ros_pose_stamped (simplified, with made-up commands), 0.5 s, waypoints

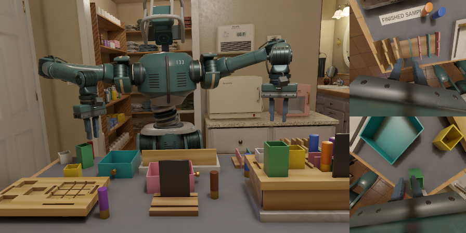R 386 -303 131, 0 0 -100, 77 -64 0, 19. L 488 362 178, -1 0 -100, -53 -85 1, 28. Base. Camera 1341 -57 365, -98 7 -18, 8 100 -4
right_pose: {position: {x: 0.3858, y: -0.3029, z: 0.1308}, orientation: {x: -0.907, y: -0.422, z: -0.002, w: 0.001}}
right_gripper: {position: 0.0192}
left_pose: {position: {x: 0.4880, y: 0.3623, z: 0.1782}, orientation: {x: 0.961, y: -0.278, z: -0.003, w: 0.003}}
left_gripper: {position: 0.0284}
base: {forward: 0.0000, left: 0.0000, turn_left: 0.000}

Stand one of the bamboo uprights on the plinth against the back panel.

right_pose: {position: {x: 0.3858, y: -0.3027, z: 0.1309}, orientation: {x: -0.906, y: -0.422, z: -0.001, w: 0.001}}
left_pose: {position: {x: 0.4866, y: 0.3921, z: 0.1494}, orientation: {x: 0.995, y: -0.104, z: -0.003, w: 0.003}}
base: {forward: 0.0000, left: 0.0001, turn_left: 0.000}
